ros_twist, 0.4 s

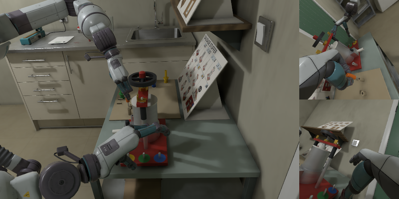R 822 -255 974, 54 51 -67, 63 28 72, 119, tips 21 -14 152, 30 130 154, 6 130 154. L 719 94 961, 25 10 -96, -41 91 -1, 3, tips 21 -41 153, 24 -74 155, 9 -56 79. Base. Camera 875 -734 1419, -6 86 -51, 100 4 -6

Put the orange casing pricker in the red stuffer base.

right_twist: {linear: {x: 0.000, y: 0.000, z: 0.000}, angular: {x: 0.00, y: 0.00, z: 0.00}}
right_gripper: {position: 0.119}
right_thumb: {thumb_x: 0.000, thumb_y: 0.000, thumb_z: 0.000}
right_index: {index_x: 0.000, index_y: 0.000, index_z: 0.000}
right_middle: {middle_x: 0.000, middle_y: 0.000, middle_z: 0.000}
left_twist: {linear: {x: 0.015, y: -0.045, z: 0.031}, angular: {x: 0.00, y: 0.01, z: -0.39}}
left_gripper: {position: 0.000}
left_thumb: {thumb_x: 0.000, thumb_y: 0.000, thumb_z: 0.000}
left_index: {index_x: 0.000, index_y: 0.000, index_z: 0.000}
left_middle: {middle_x: 0.000, middle_y: 0.000, middle_z: 0.000}
cmd_vel: {linear: {x: 0.000, y: 0.000}, angular: {z: 0.000}}
